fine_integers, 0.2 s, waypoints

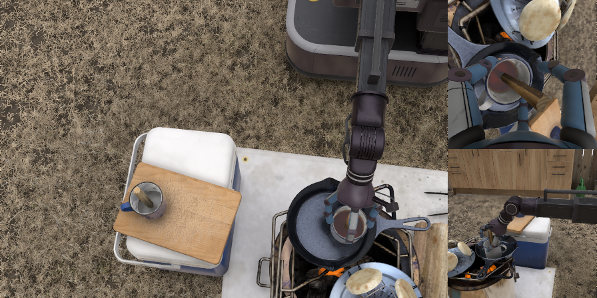R 57 818 463, 1 60 -80, 87 38 30, 79, tips 0 -55 147, 32 19 145, -42 27 147. Camera 181 1115 1896, 13 -30 -94, -99 -14 -9
5698,81805,46324,-13798,-23395,-7962,7876,0,-5480,14660,3215,1879,14539,-4207,2721,14694

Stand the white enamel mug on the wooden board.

5643,81725,46449,-13803,-23402,-7950,6418,0,-4830,14631,3248,1905,14550,-3307,1781,14555
